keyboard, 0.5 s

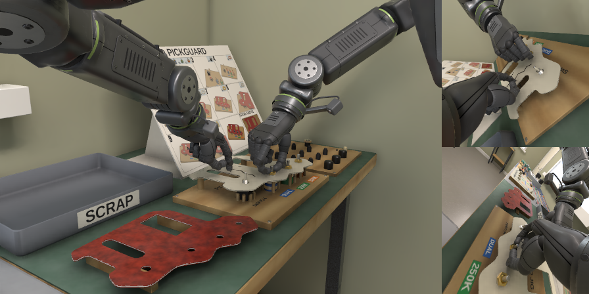R 94 243 698, -4 100 -3, -73 -5 -68, 3, tips 15 28 90, 16 51 91, 6 37 59, -8 34 52, -18 33 48. L -23 239 680, -7 99 14, -57 7 -82, 0, tips 28 -66 80, 24 -94 101, 5 -33 54, -8 -32 50, -19 -32 46. Base. Camera 273, 0 26 96, 100 -1 0

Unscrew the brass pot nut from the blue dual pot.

R> f2 s1 q40 x3 thumb -1 -7 4 index -1 5 3 little 1 1 -2
